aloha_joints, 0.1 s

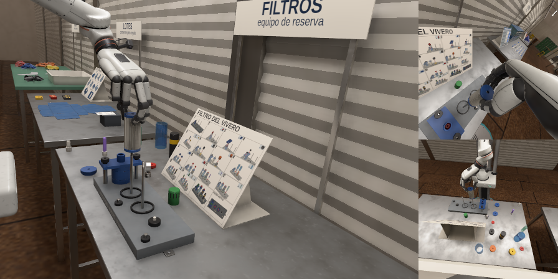R joints -11 -10 124 -64 78 77, 492 -50 288, 2 -2 -100, 34 -94 3, 39, tips 22 37 176, 34 98 178, 9 96 177, -15 61 80, -31 59 72. Torso joints 587. Base. Camera 196 -915 507, 53 79 -29, 84 -53 9
[-0.201, -0.178, 2.159, -1.125, 1.364, 1.351, 0.28, 0.022, 0.037, 0.176, 0.034, 0.098, 0.178, 0.009, 0.096, 0.177, -0.015, 0.061, 0.080, -0.031, 0.059, 0.072, 0.587, 0.000, 0.000, 0.000]

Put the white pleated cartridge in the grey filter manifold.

[-0.202, -0.175, 2.162, -1.125, 1.358, 1.359, 0.18, 0.024, 0.054, 0.172, 0.033, 0.088, 0.176, 0.009, 0.087, 0.175, -0.014, 0.060, 0.079, -0.030, 0.059, 0.072, 0.587, 0.000, 0.000, 0.000]
